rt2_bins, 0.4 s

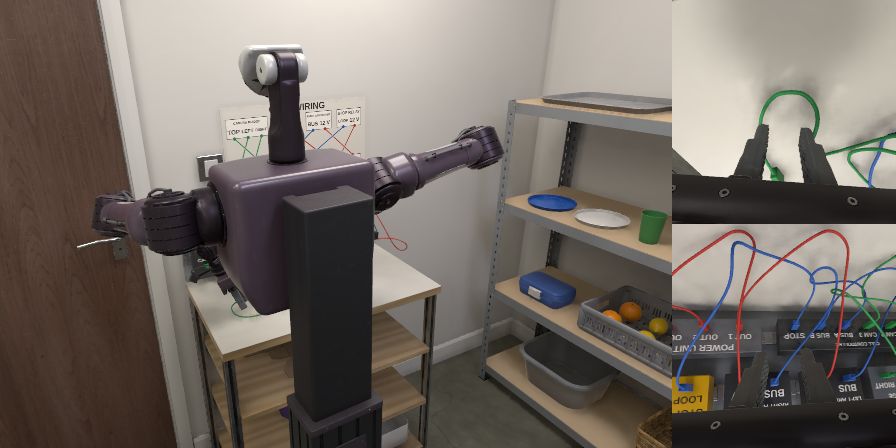R 485 -365 207, 75 14 -64, -18 98 1, 31. L 478 -11 41, -12 -34 -93, 94 -33 0, 29. Base. Camera -783 367 792, 81 -46 -36, -50 -87 -2

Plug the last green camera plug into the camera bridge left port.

0 128 128 128 128 128 128 184 115 82 146 106 136 130 188 128 128 128
